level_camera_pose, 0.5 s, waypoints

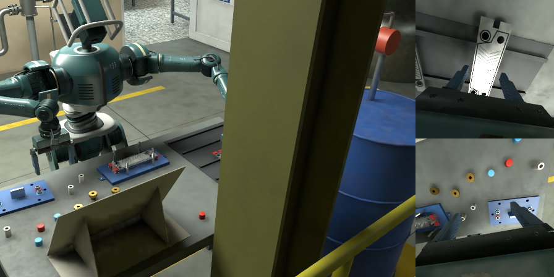R -471 871 1270, 1 100 0, -77 0 -63, 110. L 164 1006 1589, 0 100 1, -79 1 -62, 70. Base. Camera 1041, 3 50 87, 100 -6 0
R382718567501600500423500437110 L541752647500600501421501438070 B500500500

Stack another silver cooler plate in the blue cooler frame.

R382718567500600500423500437110 L541755647500600501421501438070 B499500500
